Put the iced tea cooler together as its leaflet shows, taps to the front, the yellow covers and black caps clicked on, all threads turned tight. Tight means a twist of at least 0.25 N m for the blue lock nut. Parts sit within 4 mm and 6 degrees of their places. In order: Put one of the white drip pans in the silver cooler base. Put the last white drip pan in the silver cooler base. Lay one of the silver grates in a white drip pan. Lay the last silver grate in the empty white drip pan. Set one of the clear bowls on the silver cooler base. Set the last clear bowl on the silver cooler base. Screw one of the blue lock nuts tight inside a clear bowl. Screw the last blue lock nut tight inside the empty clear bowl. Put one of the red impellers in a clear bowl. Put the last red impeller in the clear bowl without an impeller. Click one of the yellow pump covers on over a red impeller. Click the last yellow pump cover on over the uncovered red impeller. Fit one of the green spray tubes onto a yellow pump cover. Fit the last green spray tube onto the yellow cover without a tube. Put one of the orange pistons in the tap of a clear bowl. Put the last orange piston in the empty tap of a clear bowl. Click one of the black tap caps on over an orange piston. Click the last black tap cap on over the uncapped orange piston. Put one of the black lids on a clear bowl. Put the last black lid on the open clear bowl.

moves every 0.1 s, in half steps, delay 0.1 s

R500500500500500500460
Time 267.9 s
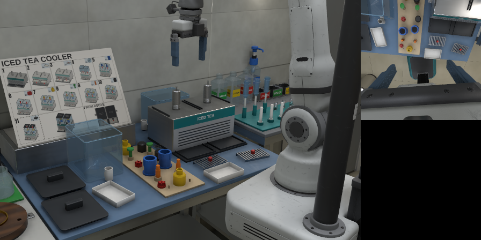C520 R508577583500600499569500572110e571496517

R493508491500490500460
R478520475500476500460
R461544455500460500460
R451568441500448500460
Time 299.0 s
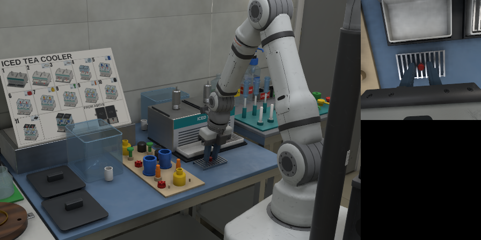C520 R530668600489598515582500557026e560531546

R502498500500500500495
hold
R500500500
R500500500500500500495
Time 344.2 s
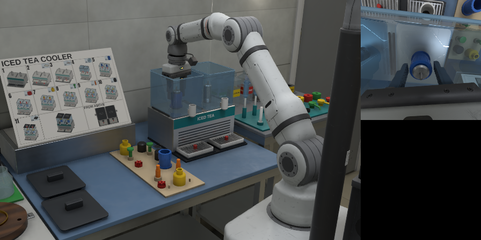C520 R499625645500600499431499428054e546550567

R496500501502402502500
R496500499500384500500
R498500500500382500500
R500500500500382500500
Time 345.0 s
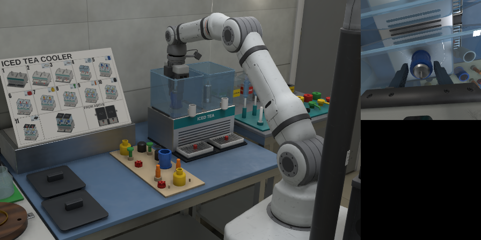C520 R498626646500600499558499419054e546551567

R500498500502382500500
R500500500500382502500
R502500498500382502500
R500500500500382500500
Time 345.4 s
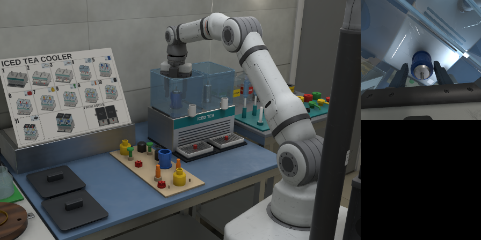C520 R498626646499600499599500486054e546550567

R500500500502382500500
R500498500502382500500
R502498500500382500500
R500498500500382500500
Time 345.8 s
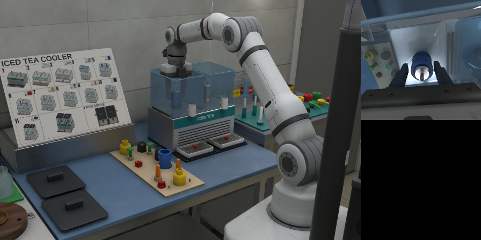C520 R498626645499600499578501563054e546550567

R500502500500384500500
R500500500502384500500
R500500500502382500500
R500498500500382500500
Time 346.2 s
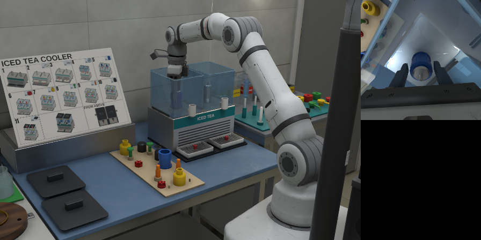C520 R499626645499600499509501600054e546550567

R500500500500382500500
R500500500500382500500
R500500498502382500500
R500500498500382500500
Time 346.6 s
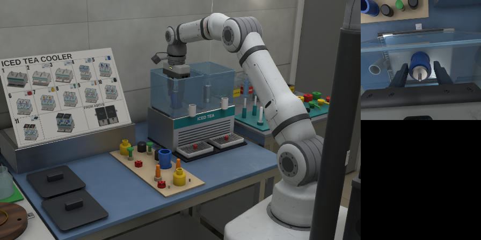C520 R498626646500600499434501575054e546551567

R502498500500382502500
R500500502500382502500
R500498500502402500460
R500500498502440500460
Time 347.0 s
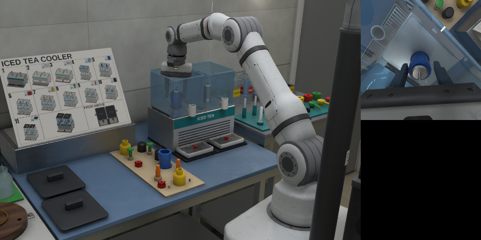C520 R498626646499600499400499503054e546550567

R500500500500496500460
R496500501500556502460
R496500501500598500490
R496500501500618500490
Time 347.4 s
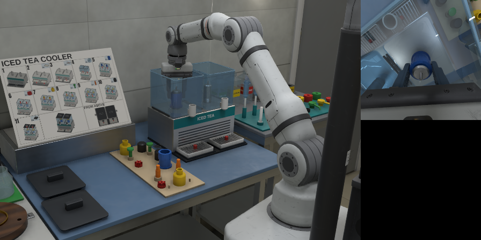C520 R499626645500600499400500492045e546550567

R496500501500622502490
R496500501500622502500
R496500501500620502500
R496500501500620502500
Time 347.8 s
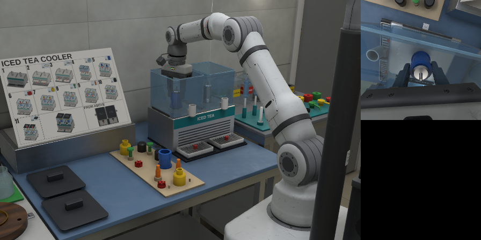C520 R499626645500600499425500566045e546550567

R496500501500622502500
R496500501500622502500
R496500501500622502500
R496500499500622502500
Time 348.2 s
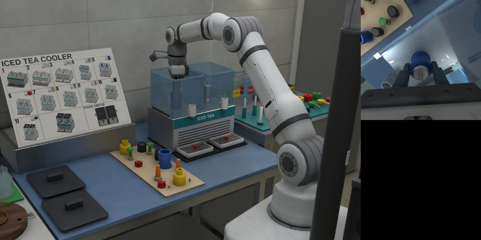C520 R499626646500600499497501600045e546550567

R496500499500622502500
R496500499500620502500
R496500499500620502500
R496500499500620502500
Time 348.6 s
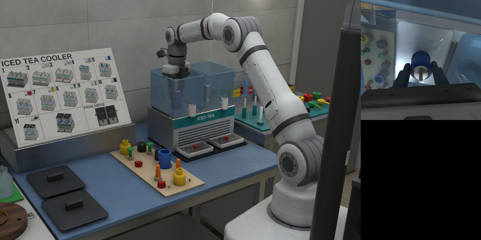C520 R499626646500600499571500570045e546550567

R496500499500622502500
R496500499500622502500
R496500499500622502500
R496500499500620502500
